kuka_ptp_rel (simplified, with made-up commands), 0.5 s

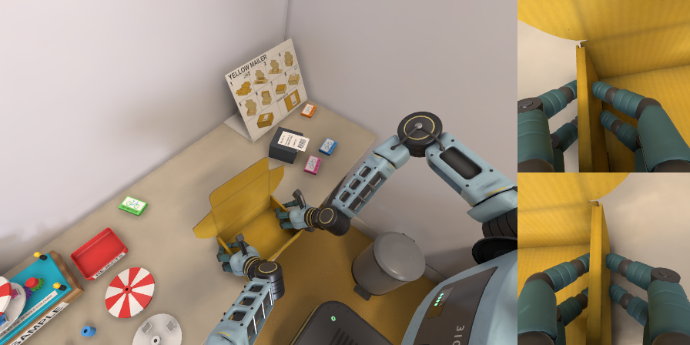R joints 94 32 -130 114 -157 62 35, 520 -122 820, 71 0 -70, -12 -98 -13, 4, tips 19 -12 128, 19 8 127, -19 11 126, -19 -10 127. L joints 92 28 -128 105 -159 55 9, 558 90 820, 74 -9 -67, -25 -96 -14, 4, tips 19 -5 126, 19 -25 130, -19 -17 131, -19 2 128. Torso joints 673. Base. Camera 331 249 1595, 38 -46 -80, -75 -66 3

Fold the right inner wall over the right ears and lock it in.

R: PTP_REL {A1 0.27, A2 1.70, A3 -0.37, A4 -4.10, A5 -1.36, A6 -9.35, A7 -6.20}
R: GRIP(0.0)
L: PTP_REL {A1 -1.49, A2 -2.24, A3 1.92, A4 -0.85, A5 2.65, A6 6.30, A7 2.42}
L: GRIP(0.0)
L: SET_thumb({thumb_x 0.5, thumb_y -1.0, thumb_z -1.4})
L: SET_index({index_x 0.0, index_y -1.3, index_z 0.2})
SET_torso({t1 3.1})
